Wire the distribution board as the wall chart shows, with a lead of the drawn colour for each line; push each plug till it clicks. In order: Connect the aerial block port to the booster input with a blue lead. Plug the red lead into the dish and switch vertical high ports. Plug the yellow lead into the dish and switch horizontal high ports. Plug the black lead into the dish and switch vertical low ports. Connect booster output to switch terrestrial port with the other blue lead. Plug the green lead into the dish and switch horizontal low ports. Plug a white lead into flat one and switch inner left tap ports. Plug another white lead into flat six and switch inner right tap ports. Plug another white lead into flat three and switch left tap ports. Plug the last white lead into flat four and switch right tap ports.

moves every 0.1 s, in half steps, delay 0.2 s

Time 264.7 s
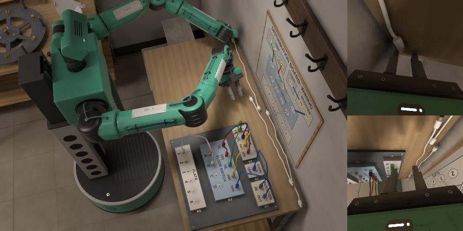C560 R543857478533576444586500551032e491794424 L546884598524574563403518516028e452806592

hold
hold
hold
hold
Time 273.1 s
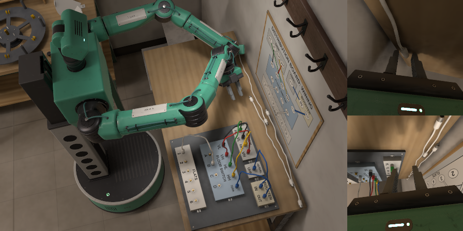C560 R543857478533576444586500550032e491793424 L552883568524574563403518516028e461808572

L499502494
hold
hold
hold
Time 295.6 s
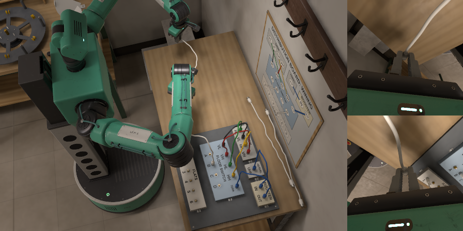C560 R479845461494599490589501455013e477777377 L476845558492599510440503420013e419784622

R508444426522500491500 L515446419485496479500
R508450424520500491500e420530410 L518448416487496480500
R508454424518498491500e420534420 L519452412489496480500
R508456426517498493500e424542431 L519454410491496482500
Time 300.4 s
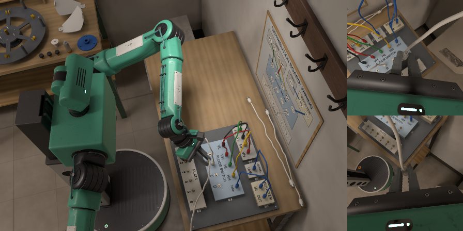C560 R484816309529577556588502452013e388821267 L505816381556577470448505415013e472760490

R507502566504494496500 L508506514496492496500
R511504586506492496500 L512508520494490494500
R513506594508490496500 L512508520494488494500
R513508594508490496500 L512508518494488494500
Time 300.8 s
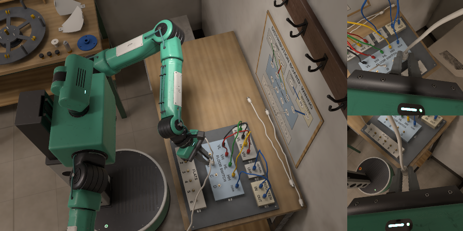C560 R485817319528576559589502455013e389820267 L507817383559575471451504413013e472761491

R511510592508490494500 L514508518496488492500
R511508592508490494500 L512510520496488492500
R511508594508490496500 L512508520494488494500
R513510594506490496500 L514508520494488494500
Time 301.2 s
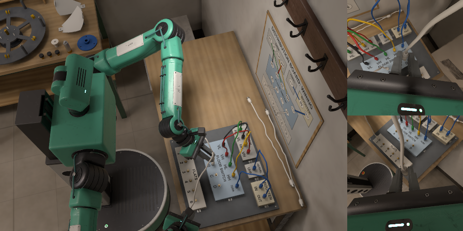C560 R488819339526571565592501462013e395815267 L510819387566571474460503408013e472761492

R513514590506492494500 L512514518494488494500e502504500
R509528574506494496500 L508530514496490494500e506510494
R503548552506494498500 L504548510498494496500e512522492
R500572528 L502570506e518536488
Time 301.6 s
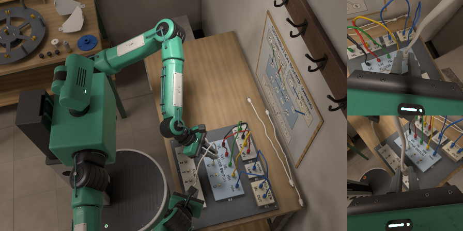C560 R491823359523567570595500469013e404809267 L513823390571567477468500405013e472762493

R500590510500500498500 L500590504e522548484
R498598502 L496598502e524556480
R496598500 L496596502e524558480
R496596500 L498592502e522558480
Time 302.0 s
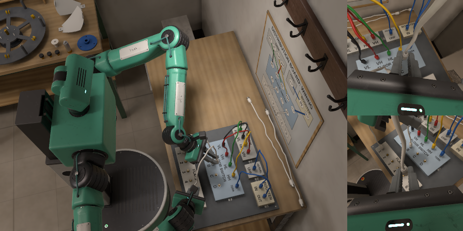C560 R492841364522566572596500470013e407810267 L514840391572566478470500405013e476769491

R498590500 L498588502498500500500e518558480
R498574502 L496574502e514552484
R496552502 L496552502e510540488
R496526500 L496526502e504518492
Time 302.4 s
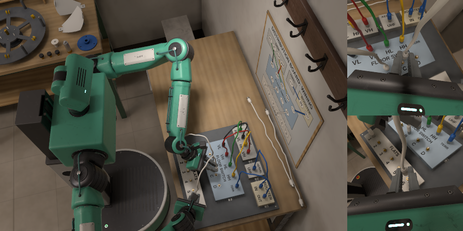C560 R492862364522566572595500470013e407811267 L514861391572566477470500405013e481781487

Le500504492
hold
hold
hold
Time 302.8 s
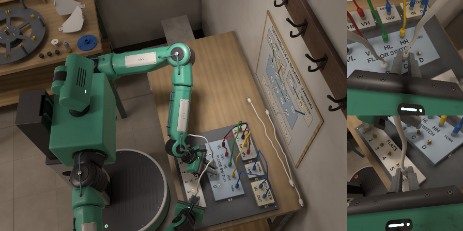C560 R492867364523566572595500470013e408811267 L514866391572566477470500404013e482786485

hold
R498496504 L500498504
R498496506
L498498504
hold
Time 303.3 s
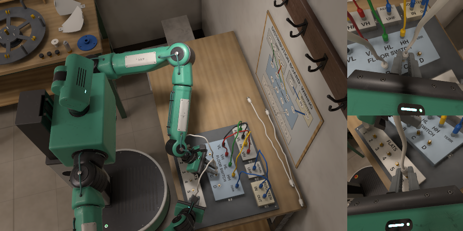C560 R492867364523566572595500470013e408811268 L514866391572566477470500405013e482786485

hold
R498502498 L498498500
R496506496 L498498498
L498498498
R498500500
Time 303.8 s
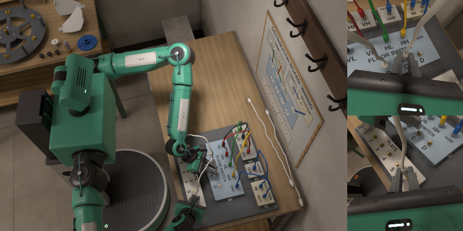C560 R492867364523566572595500470013e408811268 L514866391572566477470500405013e482786485

hold
hold
R498502502 L500504502
R498508502 L500510500
R498510502 L498512500
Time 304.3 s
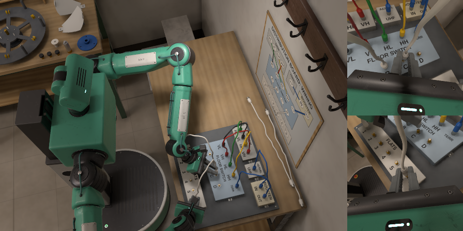C560 R492868364523566572595500470013e408811268 L514866391572566477470500405013e482786485

R496510502 L498512502
R496510502 L498512502
R498510502 L498510502
hold
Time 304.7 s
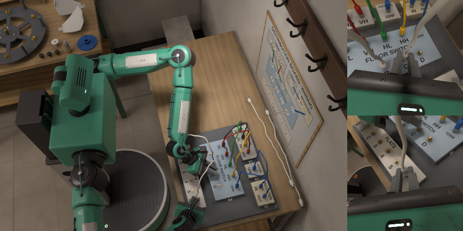C560 R492871364523566572595500470013e409811268 L514869391572566477470500405013e482788484

hold
hold
hold
hold
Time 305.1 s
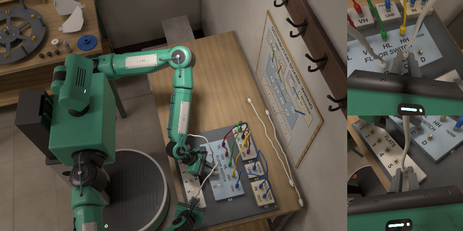C560 R492872363523566572595500470013e409811268 L514870391573565477470500405013e482789484

hold
L498508502
R498504502 L498514502
R498508502 L498518502
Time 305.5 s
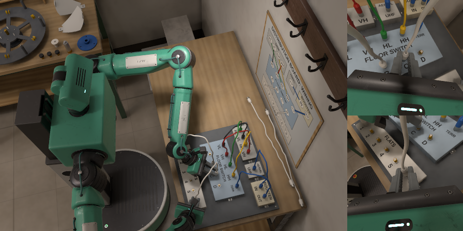C560 R492872363523566572595500470013e409811268 L514870391572565477470500405013e482789484

R498512502 L498522502
R498516504 L498526500
R498520504 L498522500
R498520504 L498522500
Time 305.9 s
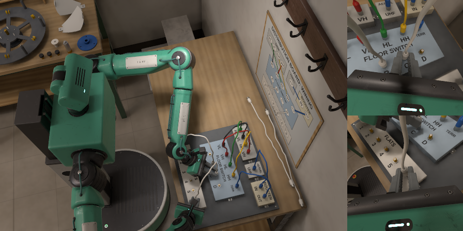C560 R492872363523565572595499470013e409811268 L514872391573564477471500404013e483791484

R498522502 L498518500
L498508500e498496494
R498520502 L498498500
R498512502 L498496500
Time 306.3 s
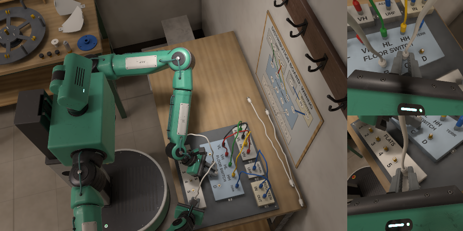C560 R492873363524564573595499470013e409811268 L514872391574564477471500404013e483792483

R498502502
R498500502
hold
hold
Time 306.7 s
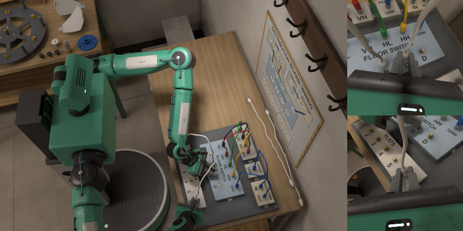C560 R492873364523565573595500470013e409812268 L514872391572566478470500404013e483791483

R498498502500500500500
hold
hold
hold
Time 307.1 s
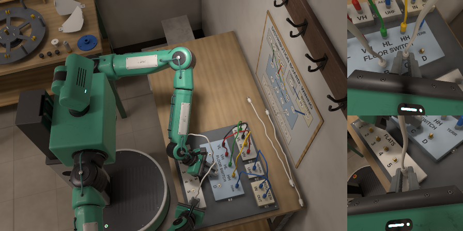C560 R492873364523565572595500470013e409811268 L514872391572566478471500404013e483790484

R498498502500500500519 L498496500500500498519
hold
hold
hold
R496494498 L494494506
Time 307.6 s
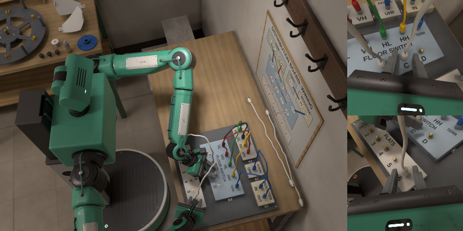C560 R492873363522565572595500470032e409811268 L514872391572565478471500404032e483790483

R492482486498500500500 L480480508
R488468474 L466462512
R484454462 L452446515e492462514
R485446458 L446436519e488450516
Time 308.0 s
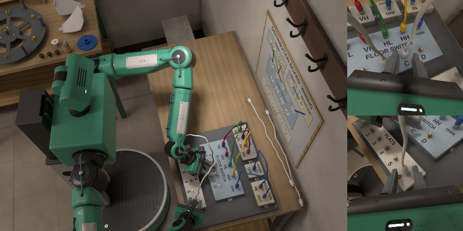C560 R491871361522566572595500470032e407812267 L512869392572565478470500404032e482789484

R486436460498498498500 L452426519502500502500e484444522
R492430470494496498500 L466416522504502504500e480440530
R500424486488492498500 L486408522506504504500e478438540
R508418504484490496500 L504402522506504506500e473438542
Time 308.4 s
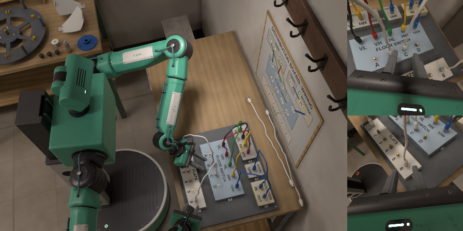C560 R488858352522566571596499471032e396814267 L501854395572566478470501405032e480778488

R512416516482490494500 L512400520508504506500e471442542
R514418522482488494500 L512402520508506506500e471450542
R516422524480488494500 L514408522510508508500e474458540
R518428526478488494500 L518424530512508508500e478470538
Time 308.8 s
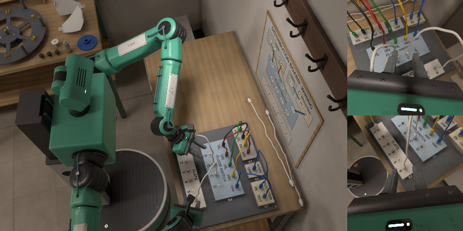C560 R490840353520574564597492479032e400812267 L502833400568570479466505406032e474764497

R518440526478486492500 L526452540516510512500e486488540
R520450528478486492500 L531478548520514516500e494502538
R522460530476486492500 L535492554522516516500
R522472530474484492500 L535498558524518516500
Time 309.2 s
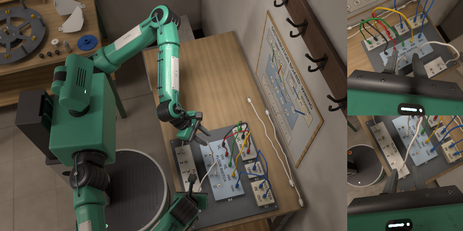C560 R494826358518583553598484491032e415805269 L507819407560578482458511410032e468758507

R520480528474484492500 L535498558524518518500
R520484528476486492500 L535496556524516518500
R520486528476486492500 L535498556524516518500
R520488528474484492500e556460535 L535498558524518518500
